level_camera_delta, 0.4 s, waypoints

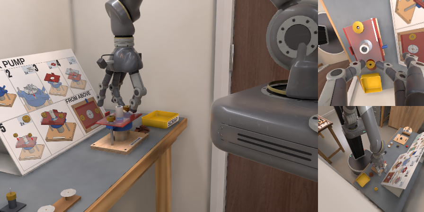R -104 262 956, 0 100 0, -74 0 67, 28, tips 0 -28 176, 30 95 177, 0 23 177, -30 95 176. Base. Camera 1192, 0 27 96, 100 1 0

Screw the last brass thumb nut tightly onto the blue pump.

R513500501500461500501t500500500i500524485m500501501r500524486 B500500500
